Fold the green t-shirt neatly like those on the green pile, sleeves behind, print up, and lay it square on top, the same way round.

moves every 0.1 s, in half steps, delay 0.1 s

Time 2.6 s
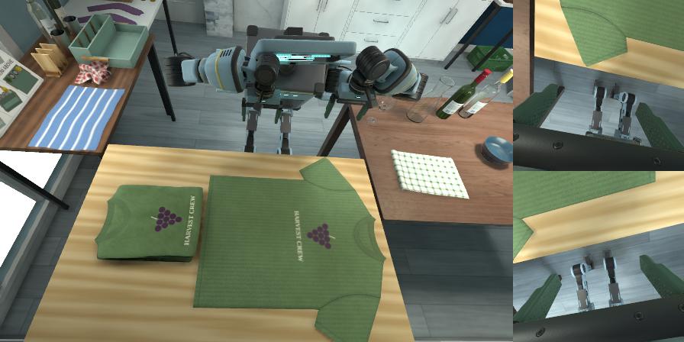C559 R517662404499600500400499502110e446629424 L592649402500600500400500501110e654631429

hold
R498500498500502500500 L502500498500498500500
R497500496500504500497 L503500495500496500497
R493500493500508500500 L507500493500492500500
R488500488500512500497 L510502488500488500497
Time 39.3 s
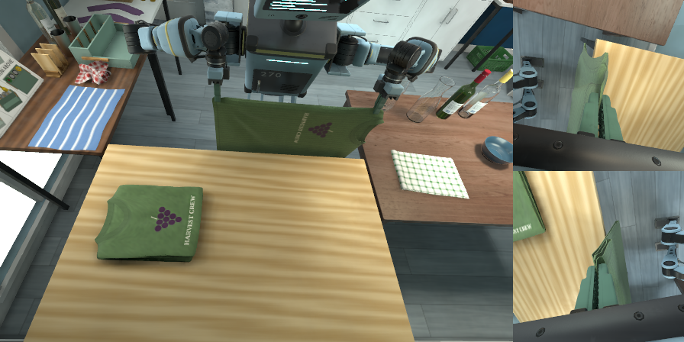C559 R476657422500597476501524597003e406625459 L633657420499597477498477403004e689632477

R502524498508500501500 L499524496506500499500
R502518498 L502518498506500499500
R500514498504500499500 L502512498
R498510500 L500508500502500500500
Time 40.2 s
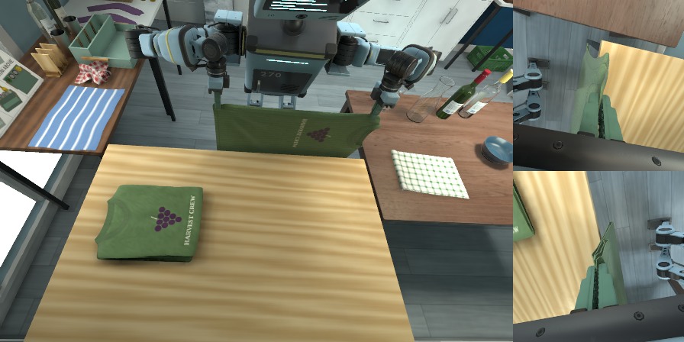C559 R476664421500598482501518598003e406628458 L633663419500598482498482402004e689633476

hold
hold
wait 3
B503500500
B512500500
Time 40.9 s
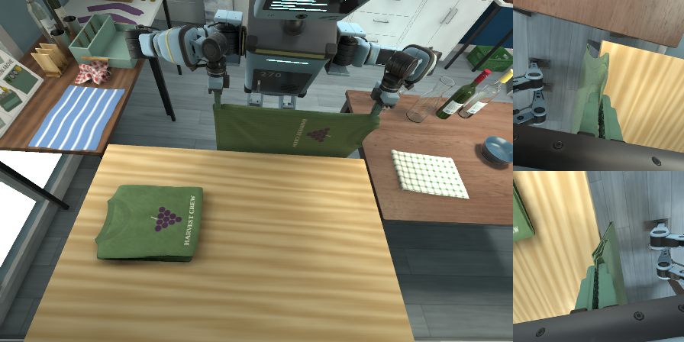C559 R476663421500598482501518598003e406628458 L633663419500599483498483401004e689633476

B524500500
B535500501
B545500501
B553500501
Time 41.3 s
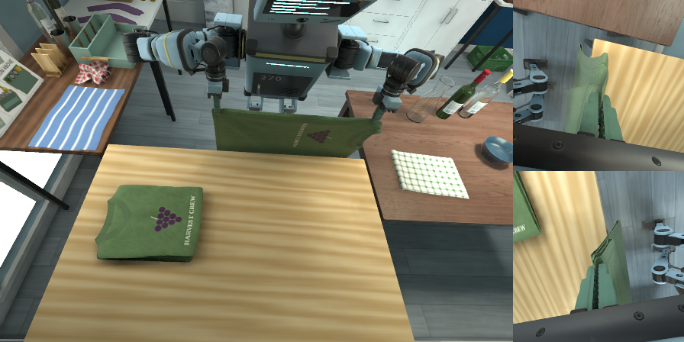C559 R476663412500598481501519598003e406628448 L633663410500598482498482402004e689633467

B560500501
L500500498 B563500501
B565500501
B565500501
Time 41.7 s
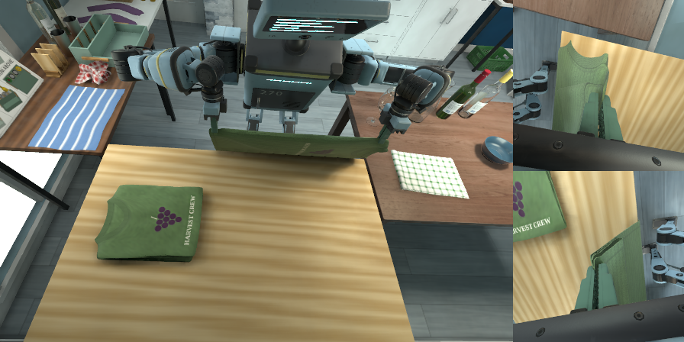C559 R476663386500598482501518598003e406628422 L633663385500599483499483402004e688633442

B562500501
B556500501
R500498502 B549500501
B541500500
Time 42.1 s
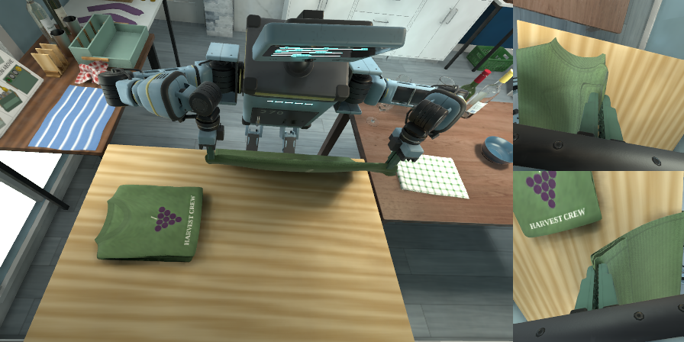C559 R476664361500598482501518598003e405628395 L632663360500599483499483401004e688633415

B531500500
B520500500
B509500501
hold
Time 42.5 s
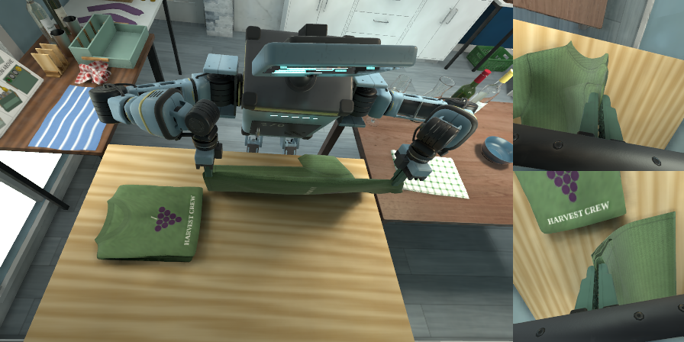C559 R476664344500598482501518598003e405628380 L632663342500599483499483401004e688633400

hold
hold
hold
hold
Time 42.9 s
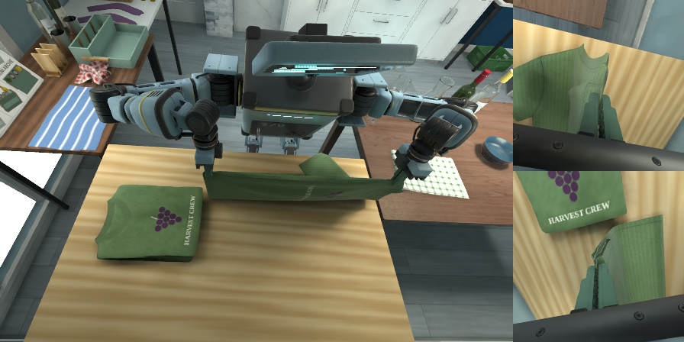C559 R476663344500598482500518598003e405628380 L633663343500598483499483402004e688633400

hold
hold
hold
hold
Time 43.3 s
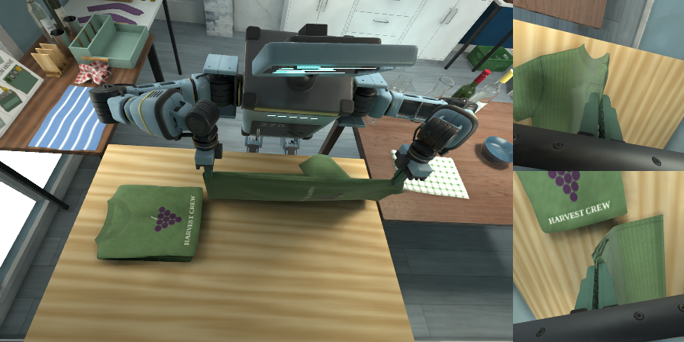C559 R476663344500598482500518598003e405628380 L633663343500599483499483401004e688633400

hold
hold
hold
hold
